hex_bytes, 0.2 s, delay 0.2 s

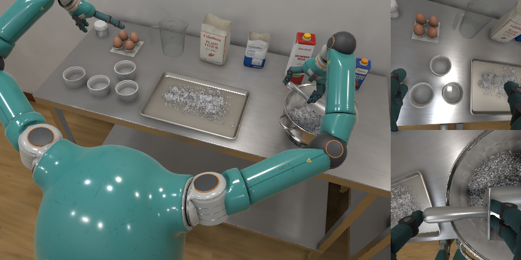R 368 764 799, -19 95 24, 81 29 -51, 83, tips 0 -51 145, 12 49 147, -12 49 147. L -307 663 989, 35 82 44, 93 -24 -30, 126, tips 0 75 145, 12 -74 147, -12 -74 147. Camera 1866, 2 78 63, 100 -2 0

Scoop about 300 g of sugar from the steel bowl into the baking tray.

81A80580A8008007FF7528008008008008008008008008008007FD7FF8018007FF000800800800800800800800800800
